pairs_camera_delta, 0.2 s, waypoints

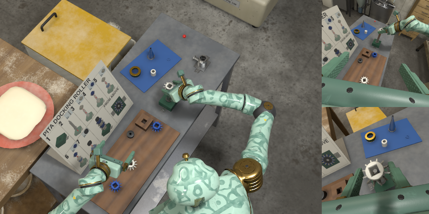R 39 -89 1993, -49 -19 85, 75 -59 30, 55. L -161 157 1655, 34 -50 80, 93 31 -21, 110. Base. Camera 1910, 0 -44 -90

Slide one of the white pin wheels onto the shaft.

R: position x=+0 y=+18 z=+36 rotation rx=+0.4 ry=-0.3 rz=-0.5 grip=-12 | L: position x=+1 y=+0 z=+0 rotation rx=+0.1 ry=+0.0 rz=+0.0 | base forward=+0 left=+0 turn_left=+0.0
